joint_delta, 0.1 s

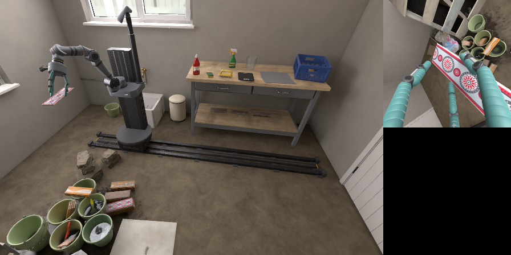R joints -11 33 15 63 -132 -77 13, 723 -55 1136, 69 15 -71, -16 -92 -35, 88. Torso joints 619. Base. Camera 1664 1014 1704, -78 -13 -61, -17 99 0

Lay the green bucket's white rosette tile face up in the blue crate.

R500499499499499498503486 B500501501
